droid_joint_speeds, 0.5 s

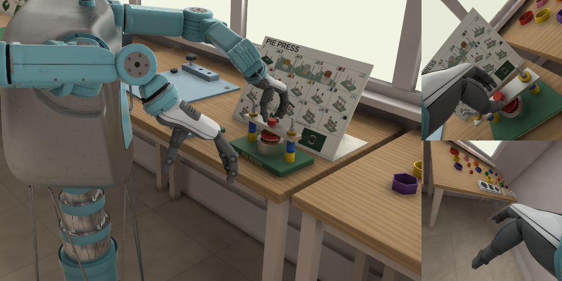R joints 74 135 -61 139 -89 52 -149, 271 -479 258, 0 0 -100, 96 -29 0, 96, tips 15 -12 123, 21 106 124, 4 106 125. L joints 91 8 -92 85 48 -97 105, 553 26 131, 1 1 -100, -88 -48 -2, 35, tips 15 -21 124, 24 -71 125, 6 -72 125. Torso joints 318. Base. Camera 165 -1267 710, 14 89 -44, 99 -15 1

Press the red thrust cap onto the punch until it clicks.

[0.00, 0.00, 0.00, 0.00, 0.00, 0.00, 0.00, 0.00, 0.000, 0.000, 0.000, 0.000, 0.000, 0.000, 0.000, 0.000, 0.000, 0.02, 0.02, 0.04, 0.02, 0.03, -0.01, -0.01, 0.62, 0.000, 0.000, 0.000, 0.000, 0.000, 0.000, 0.000, 0.000, 0.000, 0.000, 0.000, 0.000, 0.000]
